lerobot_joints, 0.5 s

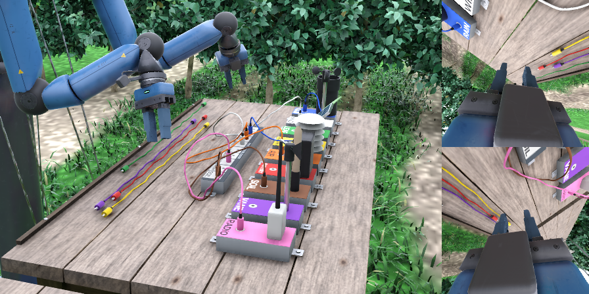R joints -20 2 117 -28 -110 -63, 461 -185 145, 25 -38 -89, 89 -27 36, 36. L joints 8 14 105 -28 -110 -79, 507 372 163, 6 45 -89, -85 -44 -28, 36. Torso joints 736. Base. Camera 971 -1377 582, -27 90 -34, 96 29 1
{"right_j1.pos": -19.5, "right_j2.pos": 2.2, "right_j3.pos": 117.5, "right_j4.pos": -28.0, "right_j5.pos": -110.3, "right_j6.pos": -62.7, "right_grip.pos": 39, "left_j1.pos": 7.6, "left_j2.pos": 14.1, "left_j3.pos": 105.5, "left_j4.pos": -28.0, "left_j5.pos": -109.8, "left_j6.pos": -79.0, "left_grip.pos": 38, "t1.pos": 736.2, "forward.pos": 0.0, "left.pos": 0.0, "turn_left.pos": 0.0}

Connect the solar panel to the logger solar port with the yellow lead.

{"right_j1.pos": -12.9, "right_j2.pos": -3.4, "right_j3.pos": 112.3, "right_j4.pos": -41.0, "right_j5.pos": -106.4, "right_j6.pos": -79.3, "right_grip.pos": 39, "left_j1.pos": -1.2, "left_j2.pos": 3.2, "left_j3.pos": 105.7, "left_j4.pos": -42.5, "left_j5.pos": -105.3, "left_j6.pos": -86.0, "left_grip.pos": 38, "t1.pos": 736.2, "forward.pos": -0.1, "left.pos": 0.0, "turn_left.pos": 0.0}
